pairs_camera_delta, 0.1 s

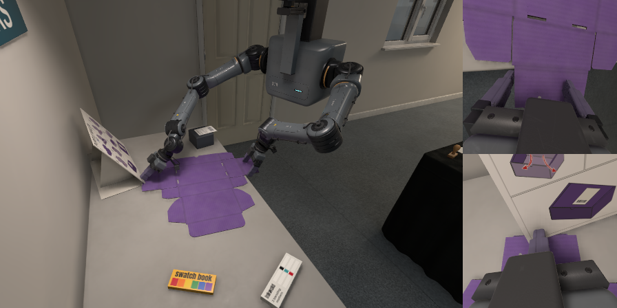R -410 106 1159, -70 71 11, -39 -51 76, 0. L 83 66 1258, -43 72 54, -17 -65 74, 94. Base. Camera 760, 2 -84 -55

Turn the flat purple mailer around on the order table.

R: position x=-4 y=+4 z=-2 rotation rx=+0.0 ry=-0.1 rz=-0.5 | L: position x=-3 y=-6 z=+5 rotation rx=+0.8 ry=+0.4 rz=+0.6 | base forward=+0 left=+0 turn_left=+0.0
